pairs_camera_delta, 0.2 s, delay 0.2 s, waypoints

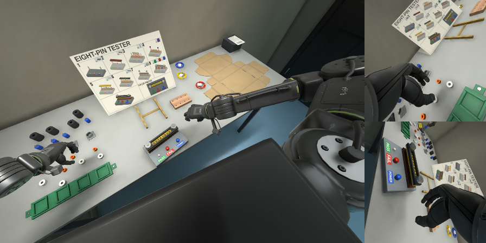R 55 -10 623, 6 24 97, -98 -18 10, 31, tips 12 17 105, 20 61 105, 5 60 105, -8 34 55, -18 33 50. L -416 133 505, 0 51 86, 21 84 -50, 28, tips 13 -19 104, 20 -60 105, 5 -60 106, -8 -34 55, -18 -33 50. Base. Camera 1437, 0 -51 -86

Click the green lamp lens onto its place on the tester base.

R: position x=+73 y=-56 z=+51 rotation rx=-0.1 ry=+3.6 rz=+6.0 grip=-1 thumb thumb_x=+0 thumb_y=+0 thumb_z=+0 index index_x=+1 index_y=+0 index_z=+0 middle middle_x=+1 middle_y=+1 middle_z=+0 little little_x=+0 little_y=+0 little_z=-2 | L: position x=+0 y=+0 z=+0 rotation rx=-0.2 ry=+0.1 rz=+0.3 grip=+1 thumb thumb_x=+0 thumb_y=+1 thumb_z=+1 index index_x=+0 index_y=-1 index_z=+0 middle middle_x=+0 middle_y=-1 middle_z=+0 little little_x=-1 little_y=+0 little_z=-1 | base forward=+0 left=+0 turn_left=+0.0
